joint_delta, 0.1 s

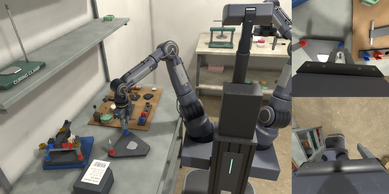R joints -24 19 7 55 -21 115 24, 418 -153 311, 0 0 -100, 0 -100 0, 110. L joints 23 10 -115 99 25 73 -61, -122 520 75, 0 0 -100, 99 -15 0, 26. Torso joints 355. Base. Camera -953 124 799, 81 26 -53, 27 -96 -7

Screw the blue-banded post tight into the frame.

L568532532500540518758500 B500500500
